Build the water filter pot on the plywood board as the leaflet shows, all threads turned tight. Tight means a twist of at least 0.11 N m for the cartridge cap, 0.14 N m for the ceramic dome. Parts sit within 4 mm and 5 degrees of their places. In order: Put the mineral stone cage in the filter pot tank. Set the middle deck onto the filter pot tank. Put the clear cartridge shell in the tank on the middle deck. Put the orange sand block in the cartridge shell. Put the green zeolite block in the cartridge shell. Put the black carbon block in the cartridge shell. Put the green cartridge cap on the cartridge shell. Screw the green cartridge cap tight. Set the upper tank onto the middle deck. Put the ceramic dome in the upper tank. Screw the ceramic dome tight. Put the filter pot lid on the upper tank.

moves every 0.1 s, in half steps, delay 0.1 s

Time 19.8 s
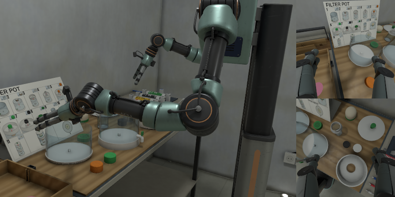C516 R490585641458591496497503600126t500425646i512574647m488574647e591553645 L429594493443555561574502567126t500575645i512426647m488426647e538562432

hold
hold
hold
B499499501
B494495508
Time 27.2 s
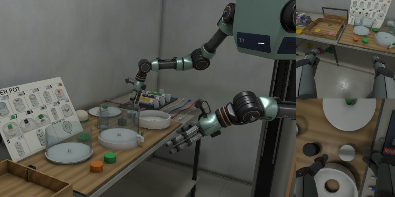C516 R484628671475597506524500597086t500448646i512551647m488551647e577558671 L528594467419555522527502596126t500575645i512426647m488426647e653562474

R503514499
hold
hold
hold
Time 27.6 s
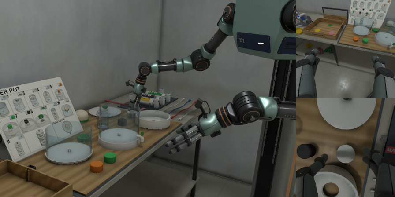C516 R485631671475597507526500597086t500448646i512551647m488551647e577559670 L528594467419555522527502596126t500575645i512426647m488426647e653562474

R502520501t500508500i500496500m500496500
R502542501499500502500
R503552499t500506500i500496500m500496500
R503544499t500501500i500496500m500496500
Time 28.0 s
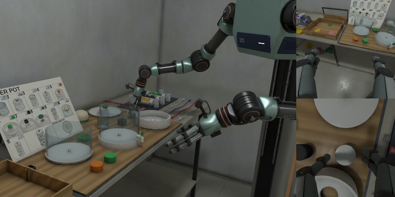C516 R485637671475597506526500597077t500454646i512548647m488548647e577559668 L528594467419555522527502596126t500575645i512426647m488426647e653562474

R503530499i500496500m500496500
R503520499t500501500i500496500m500496500
Rt500502500i500495500m500495500
R502500501t500503500
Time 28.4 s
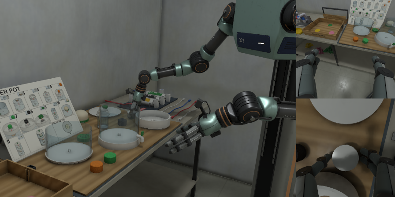C516 R485643671475597506526501597072t500455646i512543647m488543647e575561664 L528594467419555522527502596126t500575645i512426647m488426647e653562474

Rt500504500i500495500m500495500
Rt500505500i500495500m500495500
Rt500505500i500495500m500495500
Rt500505500i500495500m500495500
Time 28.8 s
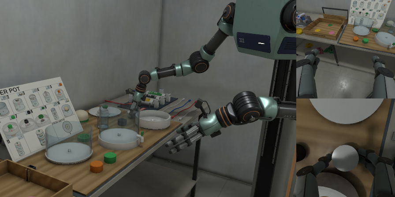C516 R485643671474596506526501597061t500459646i512538647m488538647e575561664 L528594467419555522527502596126t500575645i512426647m488426647e653562474

Rt500505500i500495500m500495500
Rt500505500i500495500m500495500
Rt500500499i500494500m500499500
Rt500505499i500496499m500496499
Rt500516496i500489497m500488497
Rt500526493i500483495m500481495
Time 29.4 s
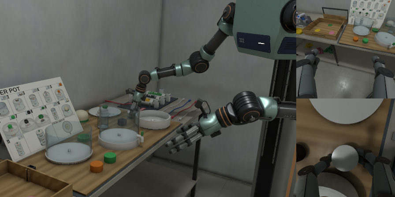C516 R485643671475596506526500597053t500463645i512533647m488534647e575561664 L528594467419555522527502596126t500575645i512426647m488426647e653562474

Rt500528492i500481495m500480495
Rt500528492i500480495m500480495
hold
Ri500479495
